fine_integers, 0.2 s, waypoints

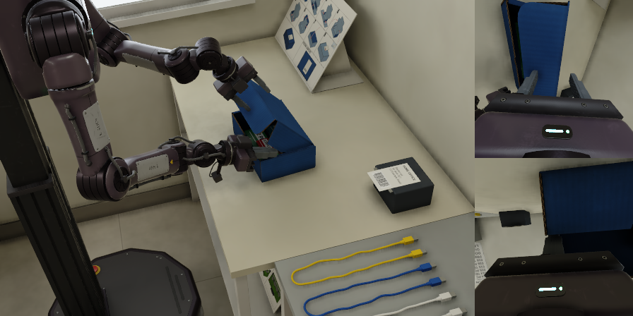R 523 -118 91, 95 1 -31, -1 100 0, 0. L 523 -1 202, 58 1 -82, 82 1 58, 64. Base. Camera 126 -1262 1099, 19 74 -64, 95 -31 -8
52310,-11780,9150,-82,18872,33,0,52331,-100,20224,18597,18825,5961,6433,0,0,0

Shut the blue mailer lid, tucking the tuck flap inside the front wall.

52037,-11940,8044,-101,19223,21,0,54267,-110,18176,19851,20088,4176,4105,-4,-3,-2
